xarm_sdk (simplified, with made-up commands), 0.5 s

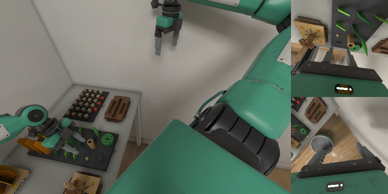R 410 -527 402, 0 0 -100, 0 -100 0, 110. L 478 -51 118, -39 -24 -89, 53 -85 0, 42. Base. Camera 110 -63 653, 47 -52 -71, -74 -67 0
right.set_servo_cartesian([410.3, -527.3, 402.1, -179.9, 0.2, 0.0])
right.set_gripper_position(850)
left.set_servo_cartesian([477.7, -50.8, 118.3, -179.7, 27.2, 32.0])
left.set_gripper_position(326)
base.move(0.0, 0.0, 0.0)

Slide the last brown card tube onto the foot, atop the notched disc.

right.set_servo_cartesian([409.9, -526.7, 402.5, -180.0, 0.1, 0.0])
left.set_servo_cartesian([493.4, -94.0, 96.9, -180.1, 26.9, 32.0])
